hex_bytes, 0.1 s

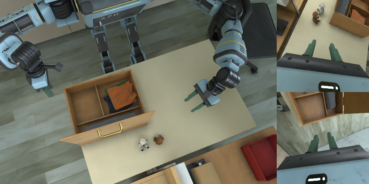R -345 936 342, 9 96 -25, 29 -26 -92, 30. L 246 1064 324, -58 75 -31, -47 0 88, 46. Base. Camera 2017, 1 94 34, 100 -1 0

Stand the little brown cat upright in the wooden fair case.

800800800800800800B9B80080080080080080095380F7EA800
